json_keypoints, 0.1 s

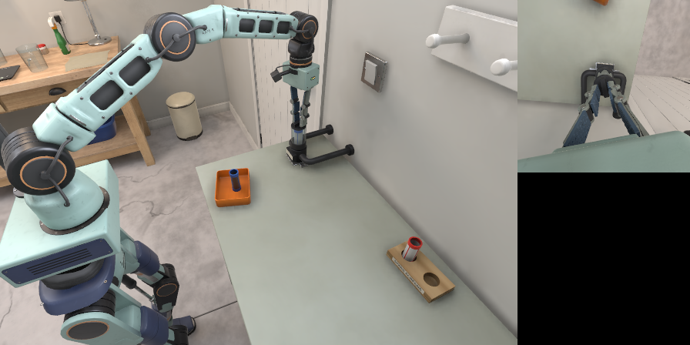R 687 159 169, 0 0 -100, -33 94 0, 20. Base. Camera 304 -581 697, 21 71 -67, 93 -36 -8
{"arm": {"points": [687.0, 159.5, 289.1, 693.4, 140.2, 169.1, 680.0, 178.2, 169.0]}, "base": [0.0, 0.0, 0.000]}

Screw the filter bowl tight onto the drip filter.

{"arm": {"points": [686.8, 159.8, 288.1, 710.6, 131.5, 168.0, 660.9, 186.6, 168.1]}, "base": [-0.1, 0.0, 0.000]}
